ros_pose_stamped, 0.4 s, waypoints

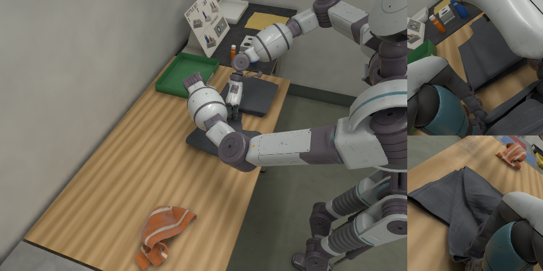R 586 -280 40, 1 0 -100, 1 100 0, 0, tips 20 44 153, 31 61 155, 5 61 154. L 718 -282 43, 0 0 -100, 1 100 0, 0, tips 24 -49 153, 33 -66 155, 7 -63 151. Base. Camera 275 949 1136, 25 -67 -70, -94 -35 0
right_pose: {position: {x: 0.5864, y: -0.2796, z: 0.0399}, orientation: {x: 0.003, y: 1.000, z: 0.002, w: 0.007}}
right_gripper: {position: 0.0000}
right_thumb: {thumb_x: 0.0198, thumb_y: 0.0440, thumb_z: 0.1528}
right_index: {index_x: 0.0305, index_y: 0.0612, index_z: 0.1545}
right_middle: {middle_x: 0.0053, middle_y: 0.0613, middle_z: 0.1540}
left_pose: {position: {x: 0.7177, y: -0.2819, z: 0.0427}, orientation: {x: 0.003, y: 1.000, z: -0.001, w: 0.002}}
left_gripper: {position: 0.0000}
left_thumb: {thumb_x: 0.0238, thumb_y: -0.0494, thumb_z: 0.1535}
left_index: {index_x: 0.0334, index_y: -0.0662, index_z: 0.1547}
left_middle: {middle_x: 0.0067, middle_y: -0.0628, middle_z: 0.1514}
base: {forward: 0.0000, left: 0.0000, turn_left: 0.000}

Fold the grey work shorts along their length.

right_pose: {position: {x: 0.5843, y: -0.2805, z: 0.0371}, orientation: {x: 0.004, y: 1.000, z: 0.001, w: 0.005}}
right_thumb: {thumb_x: 0.0257, thumb_y: 0.0786, thumb_z: 0.1380}
right_index: {index_x: 0.0278, index_y: 0.0374, index_z: 0.1428}
right_middle: {middle_x: 0.0072, middle_y: 0.0510, middle_z: 0.1483}
left_pose: {position: {x: 0.7191, y: -0.2825, z: 0.0407}, orientation: {x: 0.003, y: 1.000, z: -0.003, w: 0.004}}
left_thumb: {thumb_x: 0.0263, thumb_y: -0.0849, thumb_z: 0.1364}
left_index: {index_x: 0.0287, index_y: -0.0431, index_z: 0.1434}
left_middle: {middle_x: 0.0068, middle_y: -0.0579, middle_z: 0.1484}
base: {forward: 0.0001, left: 0.0000, turn_left: 0.000}
